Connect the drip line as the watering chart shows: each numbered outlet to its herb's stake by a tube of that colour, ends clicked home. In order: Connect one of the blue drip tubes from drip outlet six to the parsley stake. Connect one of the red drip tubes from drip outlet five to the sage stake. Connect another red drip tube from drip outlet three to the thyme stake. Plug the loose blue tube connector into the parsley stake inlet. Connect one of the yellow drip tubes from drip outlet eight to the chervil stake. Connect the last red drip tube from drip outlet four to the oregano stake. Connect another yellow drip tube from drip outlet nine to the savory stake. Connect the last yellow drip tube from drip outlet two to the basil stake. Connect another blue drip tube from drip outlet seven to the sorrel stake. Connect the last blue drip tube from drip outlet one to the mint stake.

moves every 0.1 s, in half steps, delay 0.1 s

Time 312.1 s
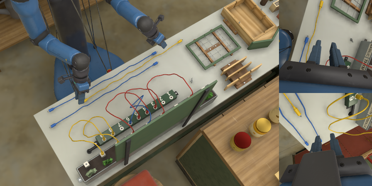C568 R449872384489588454549465421026e398849458 L554871465547588508565473429026e486849522

R510512535497494520500 L578510577524506489500
R513518540498494523500 L569512566520504490500
R514526550498494530500 L555516553518502491500
R516536549497494534500 L540524538520502490500
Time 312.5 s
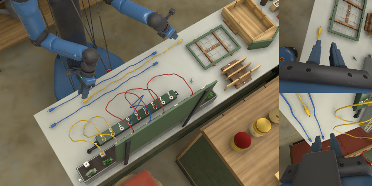C568 R452875393476584451559473424026e398849458 L569873481552583520560481423026e484848522

R517548543498494536500 L529538529522504490500
R515560529500496535500 L519554515526504488500
R511572518500496535500 L505568505528502488500
R509572510499498532500 L499570496526502488500
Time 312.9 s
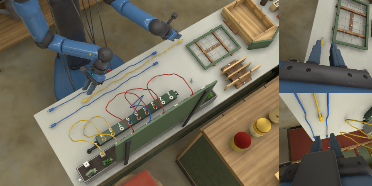C568 R455887401456573448567489427026e404849455 L575883486559573534557491419026e484848523

R508566506499498525500 L496564495523502491500
R505544503501500516500 L495544495515500494500
R501518502 L496518499
L498502501502500499500
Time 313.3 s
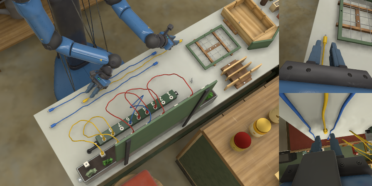C568 R457899402444564447568500427026e413848453 L574895486563564543557499418026e486849521

hold
hold
R493498491 L515506508
R482498480 L535516521498498501500
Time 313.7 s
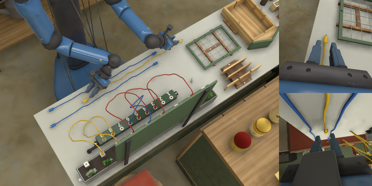C568 R456899402444565448568500427026e413848453 L574895486564564544557500418026e486849521

R474510476 L538528524
R476528480 L528540519500498500500
R486532487 L515538510
R495524495 L505526503
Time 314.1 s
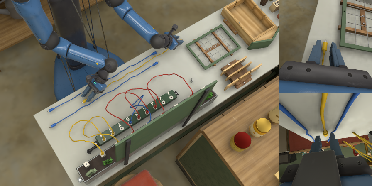C568 R451903397444565448568500427026e410848453 L582903490562564544558500419026e488849519

R500512500 L500514500
hold
R500502500 L500502500
R500502500500500500474 L500502500500500500474
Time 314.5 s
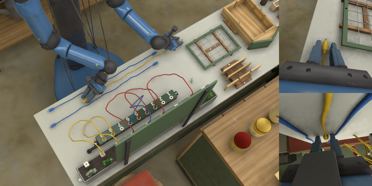C568 R451905397444564448568500427026e410848453 L582905491563564544558500419026e489849518

hold
hold
hold
hold
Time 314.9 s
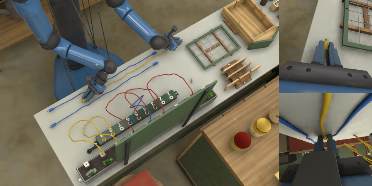C568 R451905397444564448568500427013e410848453 L582905491563564545558500419012e488849518

hold
R502484499497496490500 L502482499492500502500
R504466499493494481500 L501464498486500502500
R503458503490492474500 L499456496483500499500
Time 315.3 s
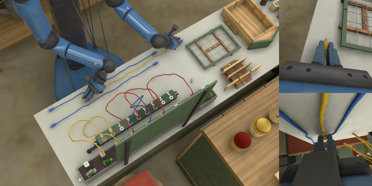C568 R452903397449566446570495428013e408849454 L582903490562566542558497419012e488849518

R504458505489490470500 L498458494481498499500
R506464507491490467500 L500462492482498501500
R510468505490492465500 L501466487482498501500
R512470505492492465500 L501470487484498501500
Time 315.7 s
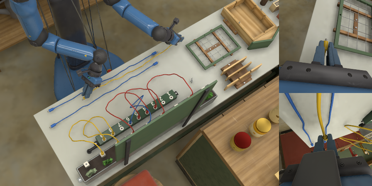C568 R453894398469572438570473434013e396849458 L582894489562572533559486420012e485849521

R512470507494492466500 L501470487484498501500
R511470509494492466500 L500468485482498501500
R513470509496494464500 L499468484480498502500
R521472507498494463500 L502466479475496501500
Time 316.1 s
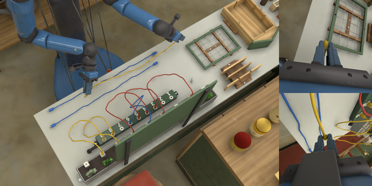C568 R456887400493574433564452440013e384847461 L582887485561576523560475424012e484849521

R531474506500496465500 L507466473471494502500
R541476507501496466500 L509466466470492504500
R548478507501498468500 L512468461466492506500
R554482507505498467500 L514470461466492506500
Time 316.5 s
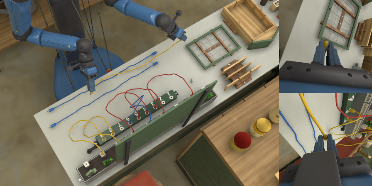C568 R463882402515573433551436442013e378846463 L583879479558581509565461435012e485849520

R558482506507498467500 L512470461469490507500
R565482508508500469500 L512470461469490507500
R572480511510504468500 L512472461471490508500
R577478509513506467500 L511472459471488508500
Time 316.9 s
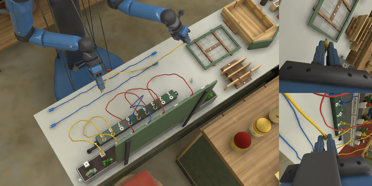C568 R477878403532571437534429438013e381847462 L586873470554584493571450451012e490849516

R582478510515506466500 L511472459472488510500
R584478511518508470500 L513470457472488512500
R584478511519510472500 L513470457472488512500
R586476511521512473500 L515468456472488512500
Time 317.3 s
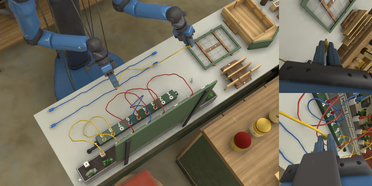C568 R495873406546569443512432427013e391848459 L589866461548585479579447470012e497849512

R585476513522514475500 L512468455475486513500
R581476512521514479500 L513468452475486515500
R576480510522514483500 L514466448474488518500
R570486505523516485500 L515466444473488520500
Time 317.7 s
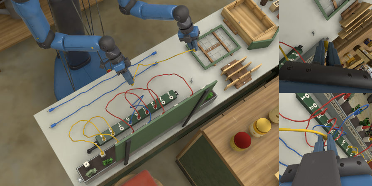C568 R514868408552569449492445417013e406849455 L592859450542585467587452489012e505847507

R570490503523516485500 L516468439475488522500
R570496497523518487500 L518470432476488524500
R570504490525520487500 L519476428476488526500
R567516481525520487500 L520484426478490525500
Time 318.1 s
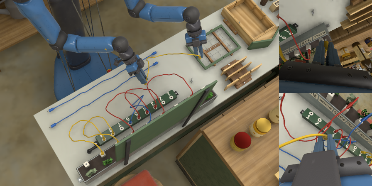C568 R530866408553572455475462411013e422846452 L596852436531583454595468505012e517843500

R565526473527520486500 L521492421479494523500
R563536465527520486500 L521502419481496522500
R557544461526518488500 L521510419483496520500
R550550463524516489500 L519522428486496516500
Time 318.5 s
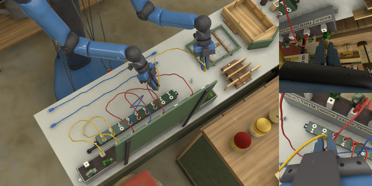C568 R545873401553575461458484411013e436841447 L600852418518580443598487514012e527838492

R541554468518514491500 L517536443487498514500
R526554480512510492500 L510548462491500511500
R512550490507506496500 L505554480495500505500
R505544496503502497500 L502550491
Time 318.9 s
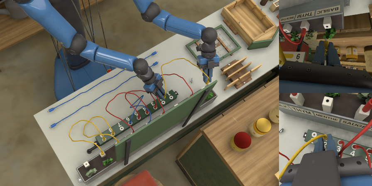C568 R553885395555577466449498414012e445836441 L604861406510577437599499515012e533833487

R503536497503500497500 L499544496498500501500
R499520498 L498526499
hold
hold
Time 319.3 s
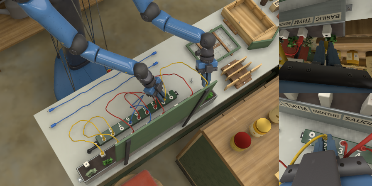C568 R553892395555576467448501414012e446835440 L604868405510576436599500515012e532833488

hold
hold
hold
hold
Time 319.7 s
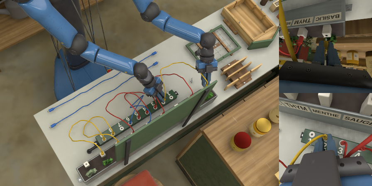C568 R553892395555576467448500414012e446835440 L604868405510576436599500515012e532833488

R500508500 L500506500
R500514500 L500514500
R500514500 L500516500
R500514500 L500514500
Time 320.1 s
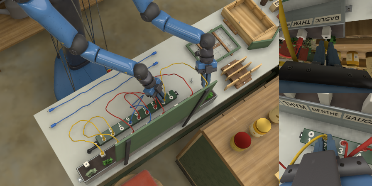C568 R554894394555576467448500414012e446835440 L604870405510576436599500515012e532834488

R500514500 L500514500
R500518500 L500518500
R500524500 L500524500
R500530500 L500530500
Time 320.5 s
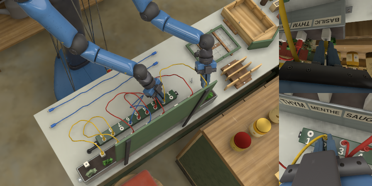C568 R553895395556576466448500414012e447834440 L604872405511576435599499515012e532834488

R500532500 L500534500
R500536500 L502536499
L500530500
hold
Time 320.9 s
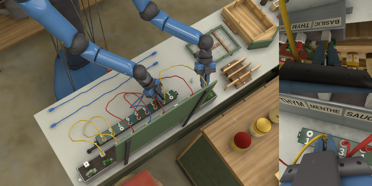C568 R554897394557574466448500414012e448834440 L604873405511575434599499515012e532834488

hold
hold
R498528501 L502528499
R500518500 L502518499
R500508500 L500508500
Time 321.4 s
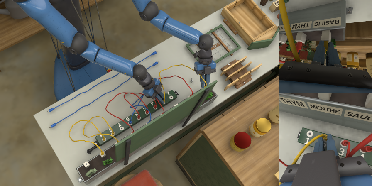C568 R554897394557574466448500414012e448834440 L604873405511575434599499515012e532834488

R500502500 L500500500
R500498500501500504514 L500496500502500501514
R500496500
hold
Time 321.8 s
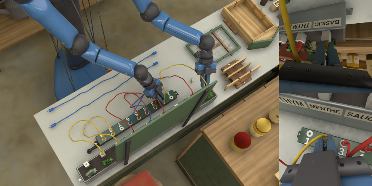C568 R554897394555577467448500414012e447834440 L604873405510576436599500515012e532834488

hold
hold
hold
R497498503 L499498504
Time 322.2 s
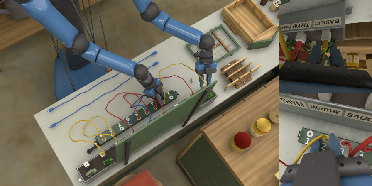C568 R554896394555577467448500414026e448834440 L604873405510576436599500515026e532834488

R484482511 L497482520502500499500
R468462520498498501500 L493464540501502498500
R457444531497496503500 L484452561503504495500
R453430540497496505500 L481450570504506493500
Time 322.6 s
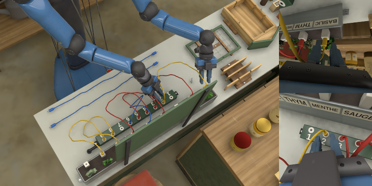C568 R549891397555577467449499414026e442837442 L603867411511577437599498514026e530835490

R459418545496494507500 L482464555505506495500
R463416546493492510500 L488482537505506496500
R463420544492490515500 L488486545508510491500
R457428537492488517500 L485484565513514486500
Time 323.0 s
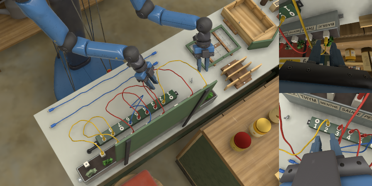C568 R539872407552579466454492411026e434842447 L599860423511579439599493509026e527839495

R448448528489484520500 L488486574517518480500
R438468516488482524500 L492490573519520478500
R434484509489480526500 L493496564521520479500
R434492500489480528500 L495502555522520481500
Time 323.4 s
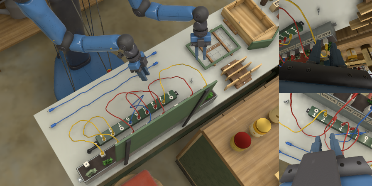C568 R527862413543583466468479408026e430844449 L597857439516584448597478494026e522842500

R434496494489482528500 L488508545522520481500
R433498490491484526500 L478510538524520481500
R433500484493484525500 L465510529526518480500
R431504476494486523500 L456512521526518482500
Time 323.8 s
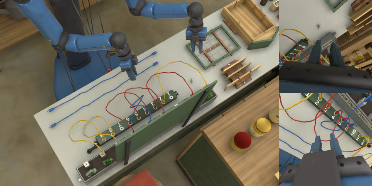C568 R512861411531588465487467406026e425845450 L593859449522589460591466475026e518844503

R424508468494488523500 L449514510525516485500
R414512462495486524500 L449514504523514485500
R409512457495486526500 L452514501521512488500
R403512453494486529500 L454512499519510488500
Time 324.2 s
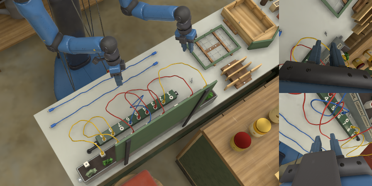C568 R494863404519591464503463407026e418847450 L582862451529592474582462458026e508846505

R401514451494486529500 L454512499519510488500
R400514450496488530500 L454512501520510490500
R400514450496488530500 L454512501520510490500
R398514450496488530500 L454512499520510490500
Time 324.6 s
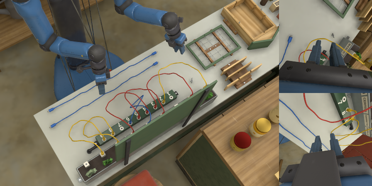C568 R473866393503592462522462410026e410848451 L572865451536592486575462446026e500848507

R399514452497488532500 L454512499520508490500
R401512451497490532500 L454512501521508492500
R400512450497492532500 L454514501521508492500
R400512450497492532500 L454512499520508490500
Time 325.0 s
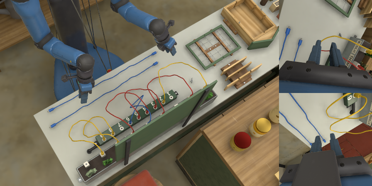C568 R450869382485590460538468413026e404849453 L562867451542591498568467435026e495849510

R399514452497492532500 L452514499523506491500
R403514453497492532500 L452514499524506491500
R420516461498494530500 L448520498528506488500
R439522470499496527500 L443528498532506487500
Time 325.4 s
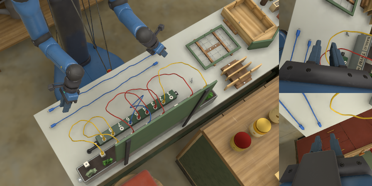C568 R429873372467584457550477416026e401849456 L551871451550586511562474426026e492849512

R456532477499496527500 L449540498532506489500
R470546484498496528500 L457552496532506489500
R485560492498498530500 L471566494532504489500
R499572498501498531500 L484574494531502491500
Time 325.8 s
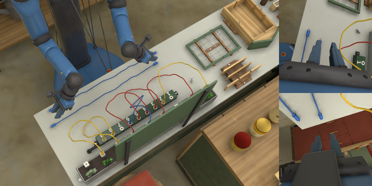C568 R420881368451576456555488418026e400849456 L540881450559575530557487419026e491849511

R507570502500498529500 L490570495527502492500
R507558502500498523500 L494558493521502494500
R503532503 L498532499512500497500
R501510502499500502500 L498510501
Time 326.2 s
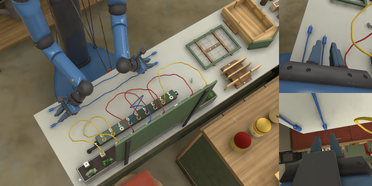C568 R421895368438565456558500418026e404849453 L538895448564564543556500417026e492848503

hold
L499498502
R498500499 L501500502
R487504489 L512504507
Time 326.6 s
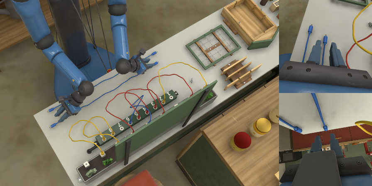C568 R421896368438564455558499418026e404849453 L538895449564564543556500417026e492848502

R474510481 L523510514
R466520476 L529520521
R468526476 L529528523
R479530483 L521532515
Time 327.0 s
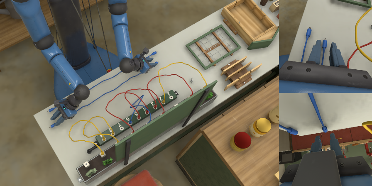C568 R415899364437564456558500418026e403849453 L543899452563564543556500417026e492848504

R492530494 L510532505
R499522498 L502524499
R500512500 L500514500
hold
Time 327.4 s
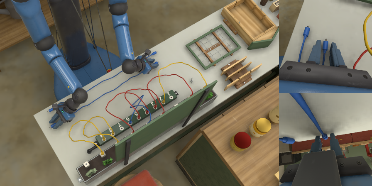C568 R413905362437564456558499418026e404849451 L545905453564564543556500417026e493848505

hold
R500500500502500499474 L500502500500500500474
hold
R500500500
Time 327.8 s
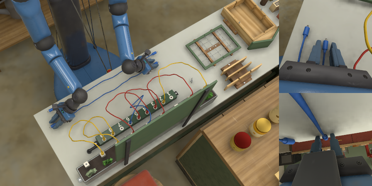C568 R413905362438565456558500418026e404849451 L545905453564564543556500417026e493848504

hold
hold
L501502502
hold
hold
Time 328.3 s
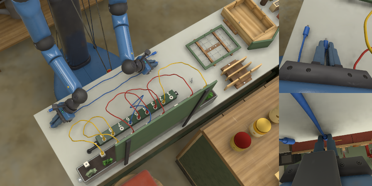C568 R413905362438565456558500418012e404849451 L545905453564564543556500417012e493848504

hold
hold
R502502499
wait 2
R500484500498498492500 L500482500490502501500
R500464500494496485500 L498462501479506500500
R501456502492496479500 L496454499472508498500
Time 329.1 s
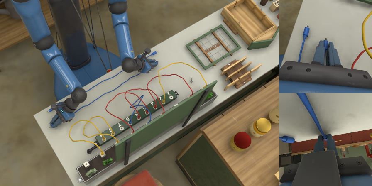C568 R413903362441566454558497419012e403849452 L545902453564567538555495416012e492848507

R501458504491496477500 L491456498468510499500
R503462503493496475500 L490462495466510499500
R505466503493498475500 L489466491465510502500
R504468501493498477500 L488468489466510504500
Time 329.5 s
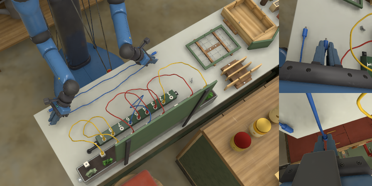C568 R413894363455573449559481421012e398849460 L543893452566573516549474416012e490849520

R505468503493498477500 L489468491466508504500
R504466501495500474500 L487468489466506506500
R506464498496500472500 L484468488465506508500
R510464491496502470500 L480472481467506507500
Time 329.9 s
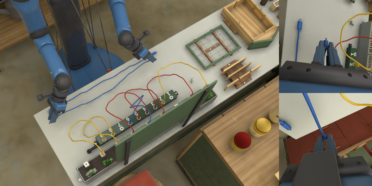C568 R415886363470578445554467423012e396848465 L540886450563577492545455423012e487848531

R513464482494504466500 L477476471469506509500
R515466473496504466500 L475480463472504510500
R516466468498504465500 L471482458474502512500
R518468468501506466500 L468484453475502513500
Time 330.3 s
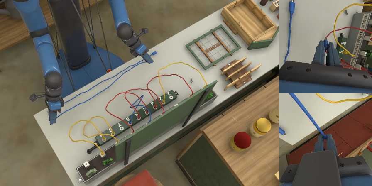C568 R418878358489582443541452423012e397848465 L535881443557577472547441434012e486846537

R516472470502506470500 L464482446473502516500
R515474473503506474500 L457480437472500518500
R514476475504508476500 L451478431471498521500
R515476473504510476500 L449478429471496523500
